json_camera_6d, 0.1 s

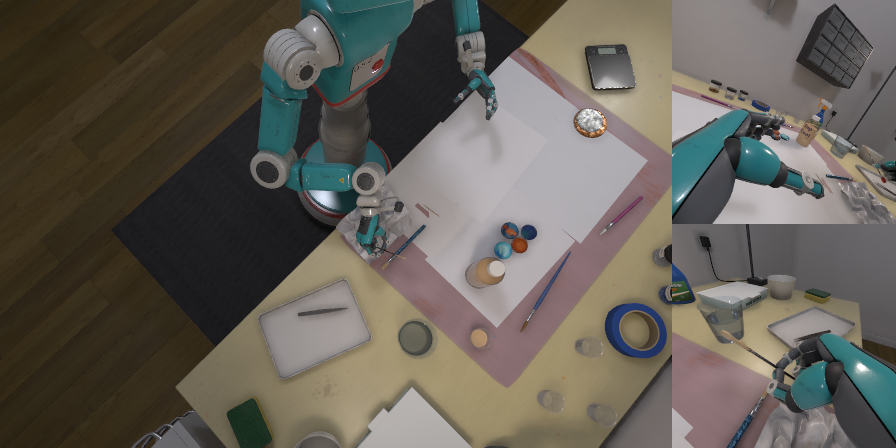R 101 59 895, 58 63 52, -66 74 -16, 0, tips 11 25 71, 12 34 73, 5 29 44, -7 28 40, -14 27 36. L 301 -259 926, -53 84 -13, -83 -47 32, 63, tips 10 8 81, 14 -69 82, 3 -70 83, -8 -70 80, -19 -69 68. Camera 970, -2 -24 -97
{"right": {"position": [0.101, 0.059, 0.895], "rotation": [0.483, 0.245, -0.841, -0.657, 0.736, -0.163], "gripper": 0.000, "thumb": [0.011, 0.025, 0.071], "index": [0.012, 0.034, 0.073], "middle": [0.005, 0.029, 0.044], "ring": [-0.007, 0.028, 0.040], "little": [-0.014, 0.027, 0.036]}, "left": {"position": [0.301, -0.259, 0.926], "rotation": [-0.204, -0.278, -0.938, -0.826, -0.466, 0.318], "gripper": 0.063, "thumb": [0.010, 0.008, 0.081], "index": [0.014, -0.069, 0.082], "middle": [0.003, -0.070, 0.083], "ring": [-0.008, -0.070, 0.080], "little": [-0.019, -0.069, 0.068]}}

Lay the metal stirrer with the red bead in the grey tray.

{"right": {"position": [0.061, 0.090, 0.888], "rotation": [0.492, 0.211, -0.845, -0.626, 0.760, -0.175], "gripper": 0.000, "thumb": [0.012, 0.027, 0.071], "index": [0.013, 0.031, 0.071], "middle": [0.005, 0.029, 0.044], "ring": [-0.007, 0.028, 0.040], "little": [-0.014, 0.027, 0.036]}, "left": {"position": [0.301, -0.259, 0.926], "rotation": [-0.205, -0.279, -0.938, -0.826, -0.465, 0.318], "gripper": 0.063, "thumb": [0.010, 0.008, 0.081], "index": [0.014, -0.069, 0.082], "middle": [0.003, -0.070, 0.083], "ring": [-0.008, -0.070, 0.080], "little": [-0.019, -0.069, 0.068]}}
